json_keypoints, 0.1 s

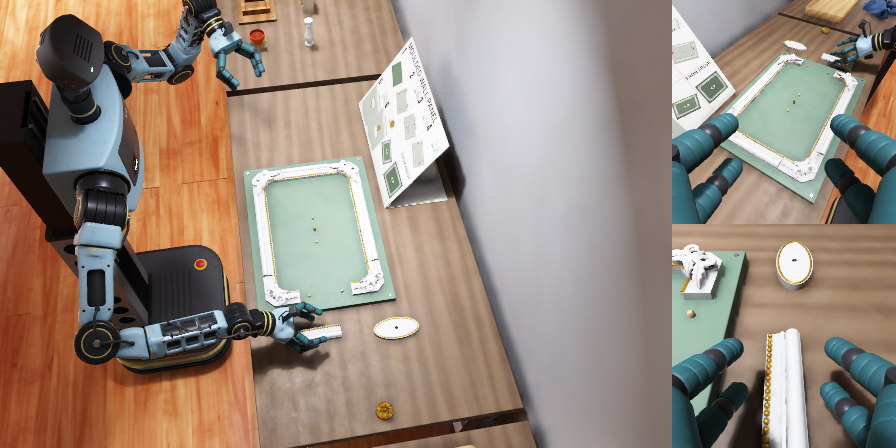R 511 -450 51, 83 1 -56, 0 -100 0, 56, tips 19 -36 131, 19 36 131, -19 35 131, -19 -35 131. L 424 155 348, 42 -74 -53, -87 -50 0, 63, tips 19 40 131, 19 -39 131, -19 -39 131, -19 39 131. Base. Camera 454 -1023 1486, 9 52 -85, 99 -17 1
{"right": {"points": [411.1, -450.6, 118.1, 510.3, -412.2, 51.1, 510.7, -487.8, 50.9], "thumb": [18.6, -35.7, 131.3], "index": [18.6, 36.1, 131.1], "middle": [-18.6, 35.4, 131.1], "ring": [-18.6, -35.5, 131.3]}, "left": {"points": [373.8, 243.0, 411.3, 388.3, 134.0, 347.9, 460.3, 175.2, 347.8], "thumb": [18.6, 39.7, 130.9], "index": [18.6, -39.5, 131.0], "middle": [-18.6, -39.5, 130.8], "ring": [-18.6, 39.3, 131.3]}, "base": [0.0, 0.0, 0.000]}

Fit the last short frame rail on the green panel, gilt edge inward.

{"right": {"points": [410.9, -450.8, 100.7, 510.0, -412.5, 33.5, 510.4, -487.9, 33.5], "thumb": [18.6, -35.5, 131.3], "index": [18.6, 36.6, 131.1], "middle": [-18.6, 35.7, 131.0], "ring": [-18.6, -35.1, 131.3]}, "left": {"points": [373.8, 243.1, 411.2, 388.4, 134.0, 347.9, 460.1, 175.1, 347.7], "thumb": [18.6, 39.5, 130.9], "index": [18.6, -39.2, 131.0], "middle": [-18.6, -39.6, 130.8], "ring": [-18.6, 40.1, 130.9]}, "base": [0.1, -0.2, 0.000]}
